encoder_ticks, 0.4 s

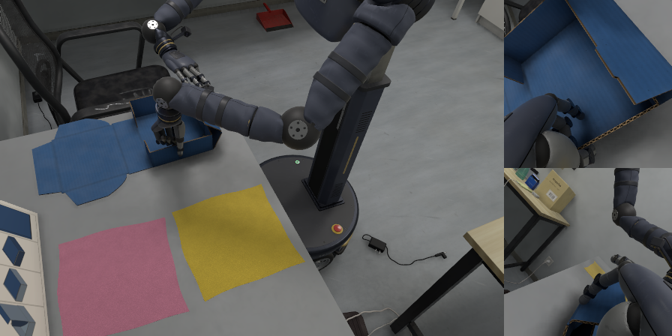R joints 35 40 -60 77 124 -73 -108, 409 -117 867, -11 49 -86, -37 79 49, 96, tips 16 -11 123, 22 69 127, 4 154 102, -18 145 98, -36 118 92. L joints 39 15 -50 76 45 -84 -41, 509 84 838, -5 42 -91, -13 90 42, 12, tips 13 -46 121, 14 -102 124, 6 -44 74, -10 -40 66, -22 -39 60. Torso joints 798. Base. Camera 621 798 1633, -27 -58 -77, -93 36 6
2447,2508,1370,2925,3456,1218,822,96,16,-11,123,22,69,127,4,154,102,-18,145,98,-36,118,92,2490,2217,1477,2912,2565,1092,1582,12,13,-46,121,14,-102,124,6,-44,74,-10,-40,66,-22,-39,60,798,0,0,2048

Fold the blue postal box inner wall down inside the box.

2476,2476,1343,2905,3413,1231,871,96,16,-11,123,21,65,126,4,154,101,-18,145,98,-38,122,87,2495,2210,1469,2889,2561,1089,1577,9,14,-52,119,16,-105,123,6,-44,74,-10,-40,67,-21,-39,59,797,0,0,2048
